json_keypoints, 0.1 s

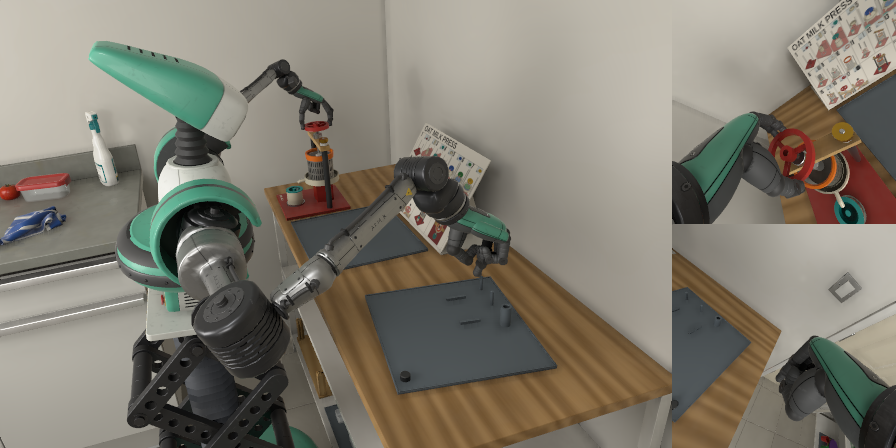R 457 -399 323, -1 -1 -100, 100 -1 -1, 0, tips 21 44 80, 17 48 124, 6 44 74, -10 40 66, -23 39 60. L 450 707 289, -1 -1 -100, -100 -6 1, 79, tips 16 -1 124, 24 -95 125, 6 -95 125, -10 -43 56, -22 -42 51. Base. Camera 58 -1098 816, 21 87 -44, 96 -27 -8
{"right": {"points": [457.8, -397.3, 443.3, 447.0, -398.7, 323.3, 467.0, -398.8, 323.2], "thumb": [20.7, 44.0, 80.2], "index": [17.2, 48.0, 124.3], "middle": [6.3, 43.6, 74.1], "ring": [-10.3, 40.5, 66.4], "little": [-22.6, 39.0, 60.2]}, "left": {"points": [451.4, 708.2, 408.9, 400.6, 704.4, 289.5, 499.5, 710.1, 288.4], "thumb": [16.4, -1.2, 124.4], "index": [23.8, -95.4, 125.2], "middle": [5.7, -95.1, 125.1], "ring": [-9.8, -43.3, 55.7], "little": [-21.7, -41.5, 51.0]}, "base": [0.0, 0.0, 0.000]}

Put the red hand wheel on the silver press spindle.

{"right": {"points": [457.7, -397.6, 443.2, 447.0, -398.9, 323.3, 467.0, -399.1, 323.2], "thumb": [20.7, 44.1, 79.8], "index": [17.6, 47.4, 124.8], "middle": [6.2, 43.5, 74.4], "ring": [-10.3, 40.2, 66.5], "little": [-22.4, 38.5, 60.4]}, "left": {"points": [450.8, 707.5, 403.6, 407.6, 704.1, 284.0, 491.6, 709.0, 283.1], "thumb": [17.5, -17.0, 124.5], "index": [23.7, -85.4, 126.2], "middle": [6.1, -89.2, 125.1], "ring": [-9.9, -43.6, 55.5], "little": [-21.3, -41.5, 51.1]}, "base": [0.0, 0.1, 0.000]}
